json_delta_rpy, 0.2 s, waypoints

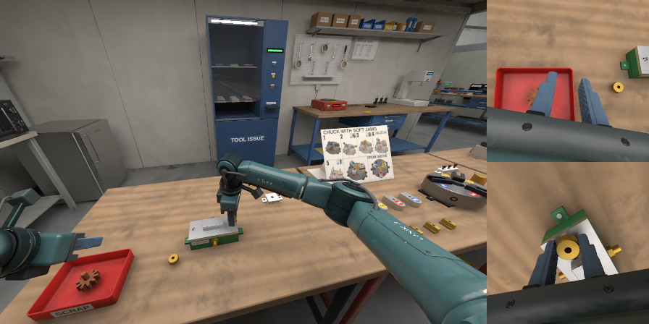R 523 -68 75, 0 0 -100, -95 33 0, 28. L 438 284 166, 65 -14 -75, -21 -98 0, 30. Base. Camera 120 -19 506, 87 -18 -46, -21 -98 0

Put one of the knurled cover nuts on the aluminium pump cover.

{"right": {"position": {"x": 0.1, "y": 0.9, "z": 5.0}, "rotation": {"roll": 0.4, "pitch": -0.6, "yaw": 4.5}, "grip": 0.39}, "left": {"position": {"x": -0.6, "y": 0.5, "z": -0.2}}, "base": {"forward": -0.2, "left": 0.1, "turn_left": 0.0}}
